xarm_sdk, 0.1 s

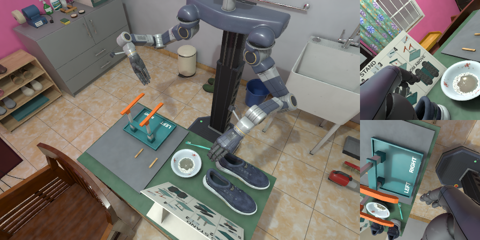R 418 -290 288, 31 94 -13, -11 -10 -99, 96, tips 15 -12 123, 21 104 125, 4 107 125, -12 107 122, -28 104 102. L 519 293 200, 23 -10 -97, -92 31 -25, 96, tips 15 11 123, 21 -102 125, 4 -106 125, -12 -107 122, -28 -104 102. Base. Camera 954 458 1039, -45 -40 -80, -62 78 -5
right.set_servo_cartesian([417.8, -289.8, 288.1, -97.6, 4.0, -18.5])
right.set_gripper_position(850)
right.move_thumb(14.6, -12.0, 123.0)
right.move_index(21.2, 104.3, 124.7)
right.move_middle(3.8, 106.7, 125.0)
right.move_ring(-12.5, 107.1, 121.8)
right.move_little(-28.4, 104.3, 102.3)
left.set_servo_cartesian([519.1, 293.4, 200.3, -165.7, -1.3, -108.8])
left.set_gripper_position(850)
left.move_thumb(14.6, 11.4, 123.1)
left.move_index(21.0, -102.3, 125.3)
left.move_middle(4.0, -106.3, 125.0)
left.move_ring(-12.4, -106.7, 121.6)
left.move_little(-27.9, -104.4, 102.2)
base.move(0.0, 0.0, 0.0)

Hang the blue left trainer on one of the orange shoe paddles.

right.set_servo_cartesian([418.3, -282.0, 291.6, -96.9, -1.4, -17.0])
right.move_thumb(14.6, -12.4, 123.5)
right.move_index(21.3, 106.2, 124.0)
right.move_middle(3.7, 106.8, 124.9)
right.move_ring(-12.5, 106.4, 121.8)
right.move_little(-28.5, 103.8, 102.3)
left.set_servo_cartesian([504.8, 322.9, 191.8, -168.2, -8.0, -102.6])
left.move_thumb(14.6, 10.0, 123.0)
left.move_index(21.1, -103.8, 124.2)
left.move_middle(4.0, -104.5, 125.0)
left.move_ring(-12.4, -105.1, 121.6)
left.move_little(-27.9, -103.7, 103.0)
base.move(-0.2, 0.1, 0.0)
